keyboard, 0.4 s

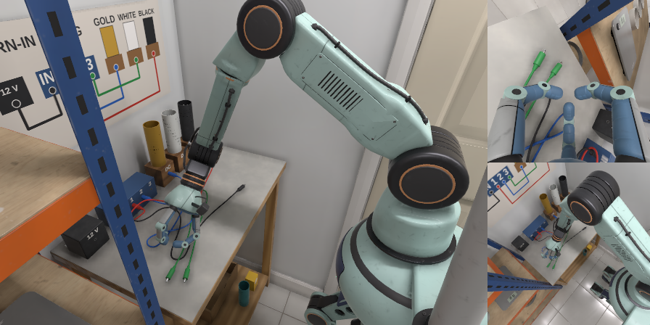R -184 570 466, -35 68 -64, -92 -38 10, 21, tips 0 -19 133, 16 9 132, -16 9 133. Base. Camera 627, 0 57 82, 100 0 0

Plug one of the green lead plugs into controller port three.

> d10 f11 s7 i5 q14 l2 x1
